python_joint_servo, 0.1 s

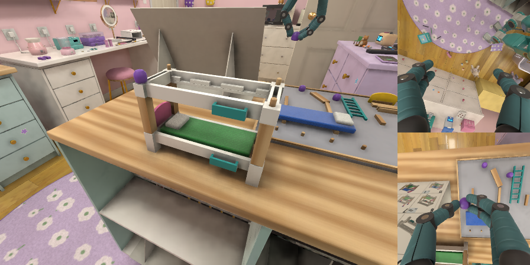R joints 72 111 -79 87 -80 70 -26, 366 -658 1009, 14 -18 -98, -93 -35 -7, 12, tips 0 -15 145, 12 13 146, -12 15 146. L joints 61 111 -37 123 -64 93 -104, 300 389 1097, 0 0 -100, -76 -65 0, 112, tips 0 66 145, 12 -64 147, -12 -64 147. Torso joints 485. Base. Head -46 35. Camera 169 -63 1058, 57 -59 -57, -72 -70 0
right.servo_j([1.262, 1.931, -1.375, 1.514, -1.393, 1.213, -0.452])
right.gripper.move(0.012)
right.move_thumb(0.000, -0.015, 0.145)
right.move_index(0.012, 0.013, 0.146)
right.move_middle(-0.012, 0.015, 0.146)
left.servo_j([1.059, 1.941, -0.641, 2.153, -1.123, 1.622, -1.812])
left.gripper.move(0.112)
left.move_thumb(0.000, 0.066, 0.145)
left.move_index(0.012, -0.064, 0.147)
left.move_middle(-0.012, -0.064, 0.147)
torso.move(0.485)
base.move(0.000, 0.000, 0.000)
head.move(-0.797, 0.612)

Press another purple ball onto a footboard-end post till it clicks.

right.servo_j([1.267, 1.942, -1.363, 1.541, -1.389, 1.232, -0.435])
right.gripper.move(0.000)
right.move_thumb(0.000, -0.004, 0.139)
right.move_index(0.012, 0.004, 0.143)
right.move_middle(-0.012, 0.006, 0.143)
left.servo_j([1.061, 1.939, -0.640, 2.152, -1.123, 1.624, -1.810])
left.gripper.move(0.113)
left.move_index(0.012, -0.065, 0.147)
left.move_middle(-0.012, -0.065, 0.147)
